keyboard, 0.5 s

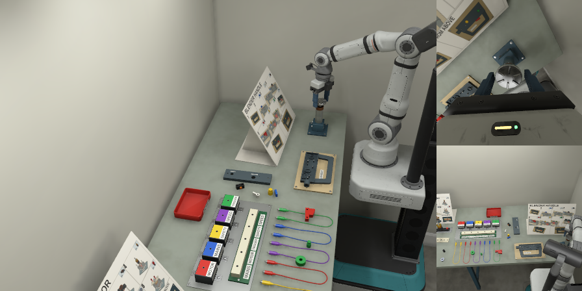R 415 1110 1822, 0 100 0, 77 0 64, 66. Base. Camera 1269, -3 59 81, 100 5 0

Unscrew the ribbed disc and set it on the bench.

> s1 x40
